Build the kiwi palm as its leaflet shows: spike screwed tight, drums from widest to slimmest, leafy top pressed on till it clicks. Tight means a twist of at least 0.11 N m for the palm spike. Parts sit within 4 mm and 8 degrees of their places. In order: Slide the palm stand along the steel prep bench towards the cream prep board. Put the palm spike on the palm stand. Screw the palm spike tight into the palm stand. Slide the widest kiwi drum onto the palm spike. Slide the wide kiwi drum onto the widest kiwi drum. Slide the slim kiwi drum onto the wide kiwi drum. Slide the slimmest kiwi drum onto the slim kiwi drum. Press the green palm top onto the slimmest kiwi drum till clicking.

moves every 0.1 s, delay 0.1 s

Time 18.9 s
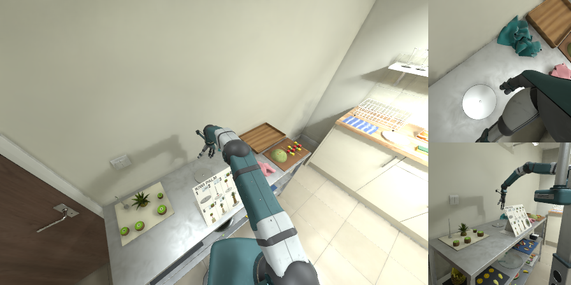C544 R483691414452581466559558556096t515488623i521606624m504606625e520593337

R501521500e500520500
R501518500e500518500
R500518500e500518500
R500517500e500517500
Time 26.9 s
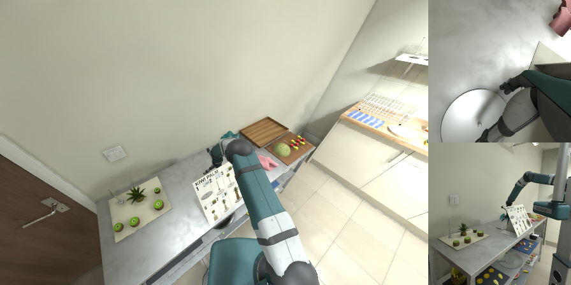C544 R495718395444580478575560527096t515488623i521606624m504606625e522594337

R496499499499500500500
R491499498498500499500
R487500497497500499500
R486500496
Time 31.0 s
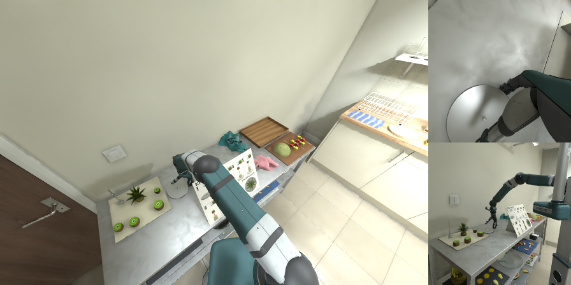C544 R445717376446581476577559525096t515488623i521605624m504605625e495601325

R507462503501498501500i500502499m500503500
R513459507502493502500m500505500
R519460510504488503500
R523464512505485504500i500503499
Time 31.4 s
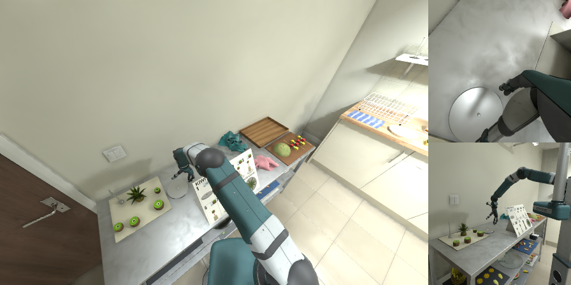C544 R448703378446580475575559529096t515488623i521603625m504604626e499589324

R525469513506483503500m500501500
R525470513506482503500
R524471513507483502500
R524470513507483502500
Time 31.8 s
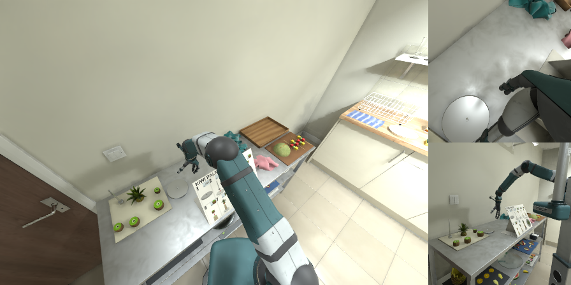C544 R458689383448580469563560550096t515488623i521604625m504606626e507576322

R524471512507483501500
R524471512508483500500
R524471512508483500500
R523470512508483499500
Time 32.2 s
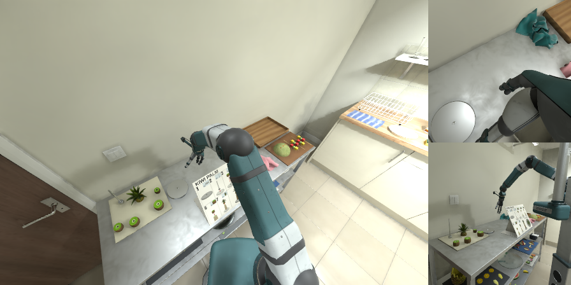C544 R468677388455583466547554570096t515488623i521604625m504606626e515567320

R523471512508484498500
R523472511508484498500
R523472511509484497500
R523471511509484497500
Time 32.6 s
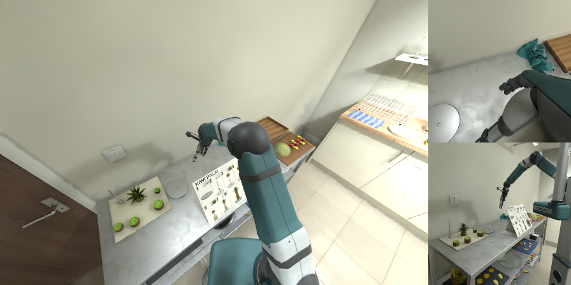C544 R478665393464587467529544585096t515488623i521604625m504606626e522560316

R522472511509484496500
R522472511508484495500
R522473510508485495500
R522472510509485495500
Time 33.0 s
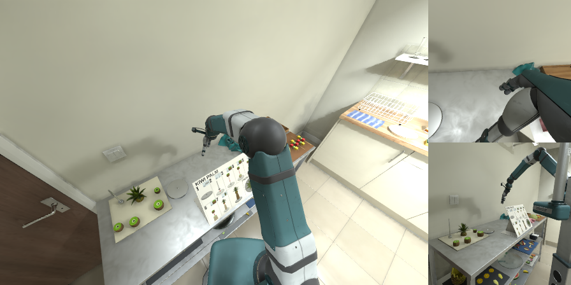C544 R487653398477593472510531594096t515488623i521604625m504606626e527554312

R521473510509485494500
R520474509508486494500
R518478508507488494500
R514482507506490495500
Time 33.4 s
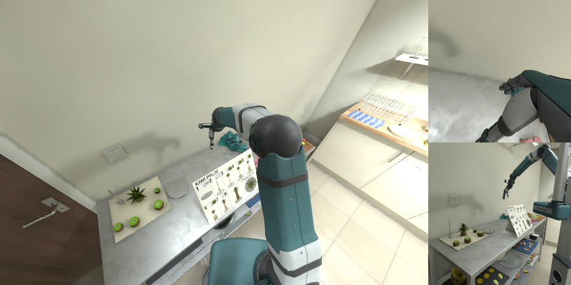C544 R496642403490597480492519598096t515488623i521604625m504606626e532550308

R510488505504493496500
R505494502
R502499500
hold
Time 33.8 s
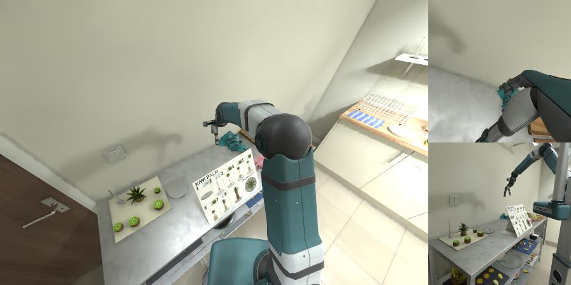C544 R501637405497599485482514597096t515488623i521604625m504606626e534548306

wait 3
Ri501502500m501500500
Ri502502500m502500500
Ri502501500
hold
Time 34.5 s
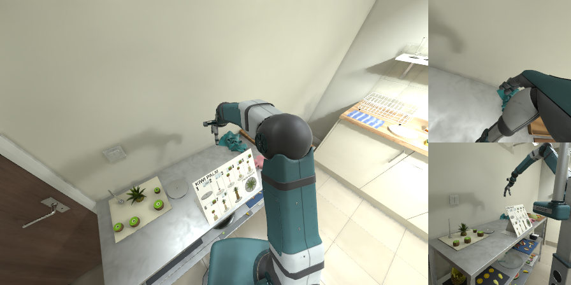C544 R501637405497599485483514597096t515488623i523606624m505606626e534548306

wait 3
B499500498
B494500491
B487500481
B478500473
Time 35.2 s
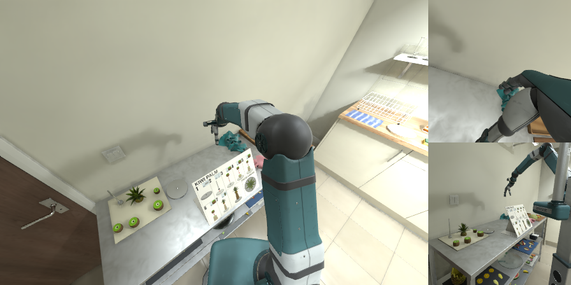C544 R501637405497599485483514597096t515488623i523606624m506606626e534548306

R501498498 B471501466
R501499499 B464501457
B459501449
B454501442
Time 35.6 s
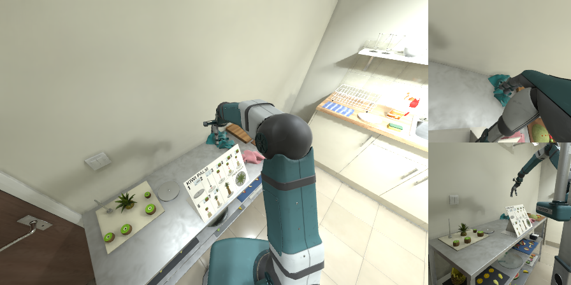C544 R501637405497599485483514597096t515488623i523606624m506606626e534548306

B449502433
R501499499 B446502427
B445502423
B444503420
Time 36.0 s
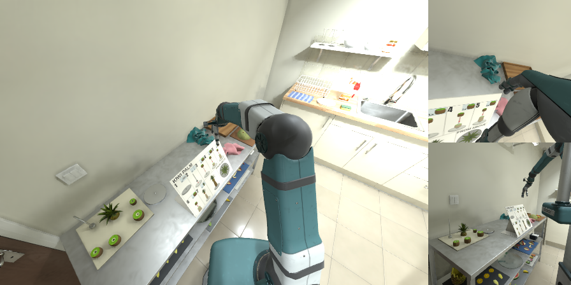C544 R501637405497599485483514597096t515488623i523606624m506606626e534548306

B445503418
B447503422
B449503426
B453502431
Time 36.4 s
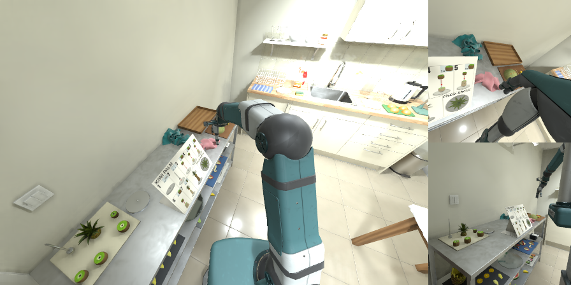C544 R501637405497599485483514597096t515488623i523606624m506606626e533548306

B458502438
B464501446
R500501501 B471501456
B478500466
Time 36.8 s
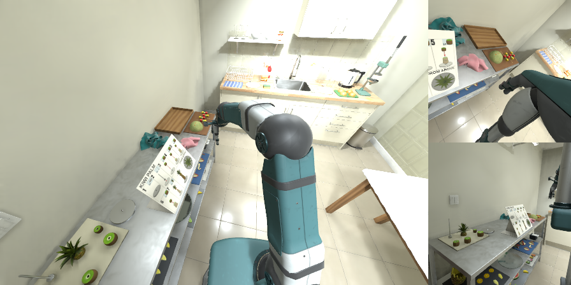C544 R501637405497599485483514598096t515488623i523606624m506606626e534548307

R499501501 B486500477
hold
R499500501 B499500498
B500500507
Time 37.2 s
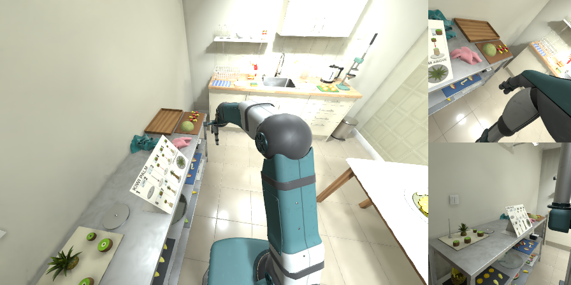C544 R501637405497599485483514598096t515488623i523606624m506606626e534548307

B500500515
B500500524
R499500500 B500500531
B500500538
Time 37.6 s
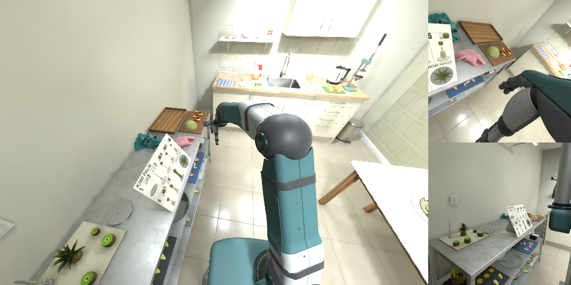C544 R501637405497599485483514597096t515488623i523606624m506606626e534548306

R499500500 B500500544
B500500551
B500500558
R500500499 B500500564
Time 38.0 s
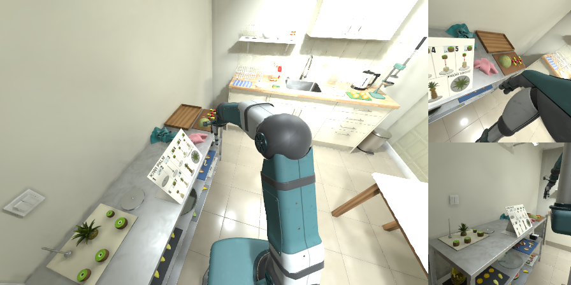C544 R501637405497599485483514597096t515488623i523606624m506606626e533548306

B500500568
R499500499 B500500573
B500500576
B500500580
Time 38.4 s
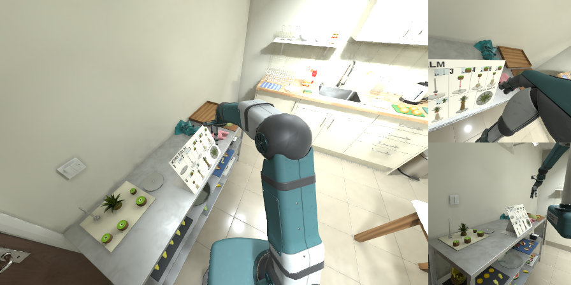C544 R500637405497599485482514597096t515488623i523606624m506606626e533548306

B500500583
B500500586
B500500587
B499500588
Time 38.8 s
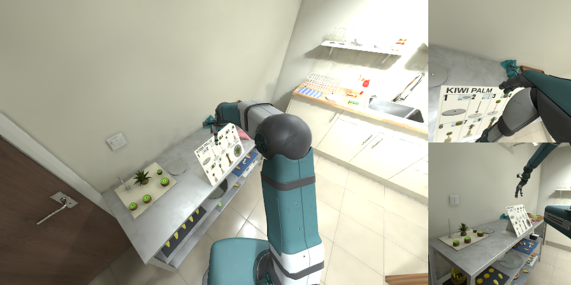C544 R500637405497599485482514597096t515488623i523606624m506606626e533548306

B499500589
B500500589
B500500588
B500500587
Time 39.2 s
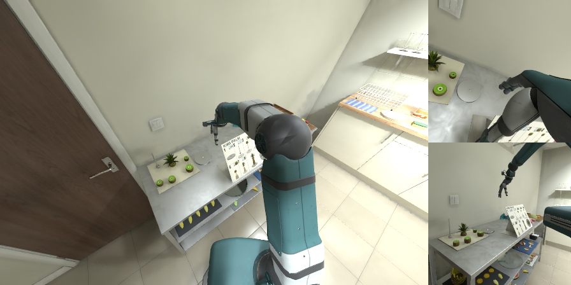C544 R500637405497599485482514597096t515488623i523606624m506606626e534548306

B500500584
B500500581
B500500578
B500500575
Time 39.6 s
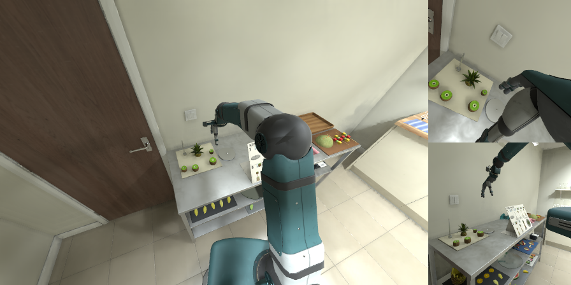C544 R500637405497599485482514597096t515488623i523606624m506606626e534548306

B500500570
B499500565
B499500559
R501500500 B500500553
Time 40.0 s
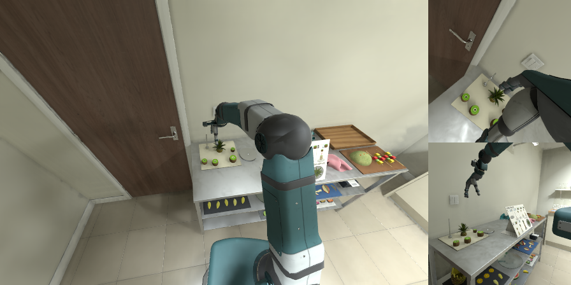C544 R500637405497599485482514597096t515488623i523606624m506606626e534548306

B500500547
B500500541
B500500534
B500500527
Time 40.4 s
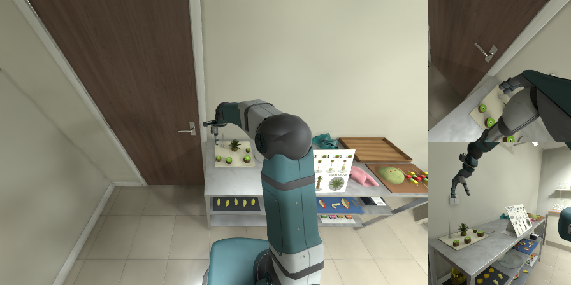C544 R501637405497599485482514597096t515488623i523606624m506606626e534548306

R501500500 B500500519
B500500512
R501499501
hold
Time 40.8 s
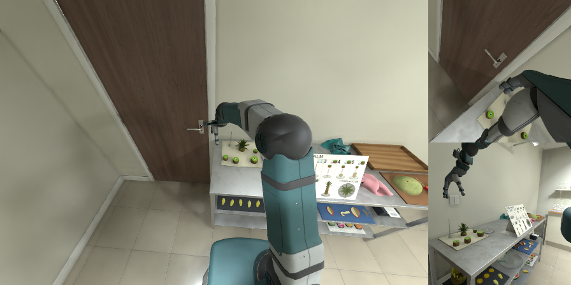C544 R501637405497599485483514597096t515488623i523606624m506606626e534548306

R501500500
hold
hold
hold
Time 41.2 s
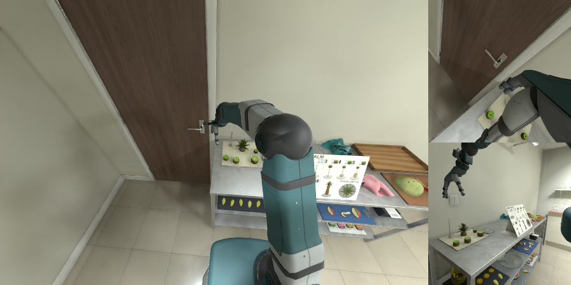C544 R501637405497599485483514597096t515488623i523606624m506606626e534548306

B505500501
B516500502
B532500503
B546500503
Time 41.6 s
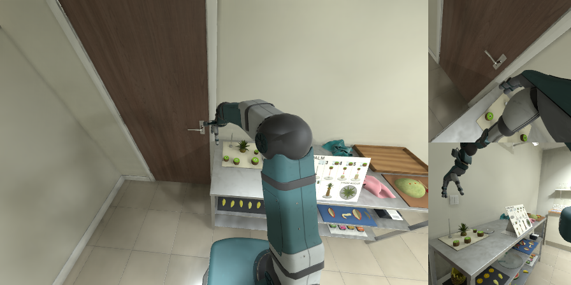C544 R501637405497599486483514598096t515488623i523606624m506606626e534548306

B555500504
B558500504
B555500505
B548500505
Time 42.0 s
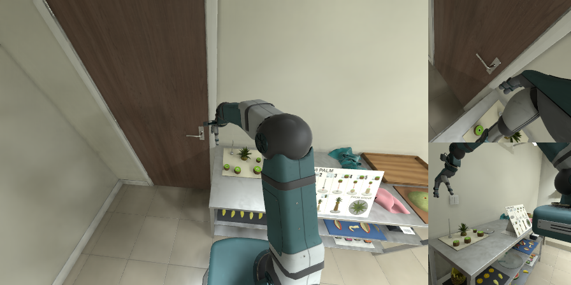C544 R501637405497599485483514597096t515488623i523606624m506606626e534548306

B534500503
B518500501
hold
hold
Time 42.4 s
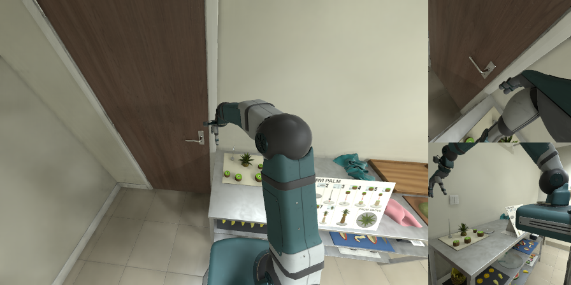C544 R501638404497599485483514597096t515488623i523606624m506606626e534548305

hold
hold
hold
hold
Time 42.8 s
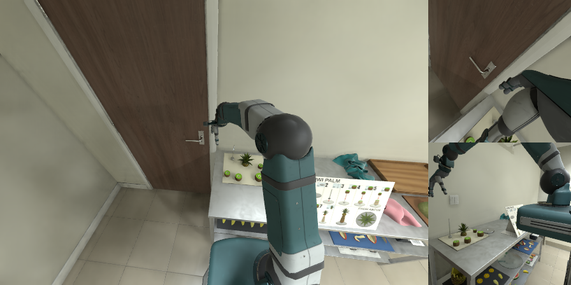C544 R501637405497599485483514597096t515488623i523606624m506606626e534548306

R504509503502497499500t500502501i500497501m500498500
R508521508504495497500t500512501i500486501m500488499
R513534514505492495500
R516541517506490493500t500512501i500490500m501488500
